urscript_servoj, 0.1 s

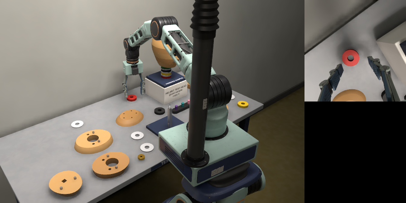R joints 4 63 5 59 -5 58 10, 679 -21 47, 0 1 -100, -18 -98 0, 78. Torso joints 341. Base. Camera -663 608 851, 76 -42 -50, -49 -87 -1
servoj([0.0757, 1.1071, 0.0833, 1.0339, -0.0815, 1.0075, 0.1830])
rq_move(111)
set_torso([0.341])
set_base([0.000, 0.000, 0.0000])

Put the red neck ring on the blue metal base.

servoj([0.0767, 1.1082, 0.0844, 1.0308, -0.0821, 1.0065, 0.1790])
